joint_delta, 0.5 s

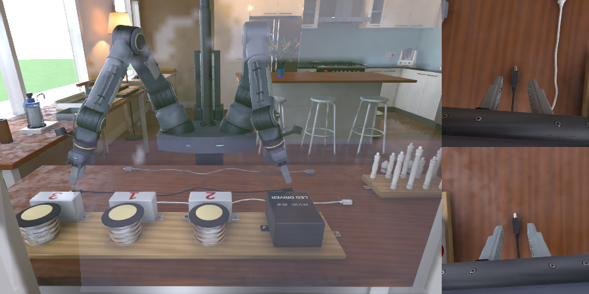R joints -8 45 -38 94 -25 36 91, 487 -429 60, 1 -39 -92, -100 -1 0, 35. L joints -22 48 -32 99 -31 41 113, 483 292 60, 0 39 -92, 100 0 0, 38. Torso joints 517. Base. Camera 1311 66 482, -94 0 -35, 0 100 -1

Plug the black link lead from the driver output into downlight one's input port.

R499504498500502500505500 L500504497503500493506500 B500500500
